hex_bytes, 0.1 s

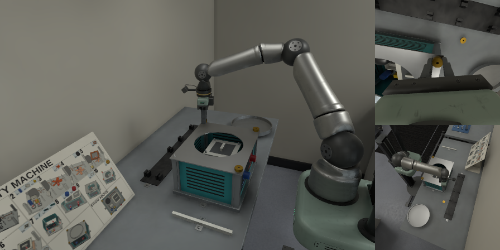R 56 479 1015, 0 100 0, 17 0 99, 25. Base. Camera 671, -2 44 90, 100 5 0

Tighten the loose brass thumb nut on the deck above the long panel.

7F98008017FB809AB8FFF800800800
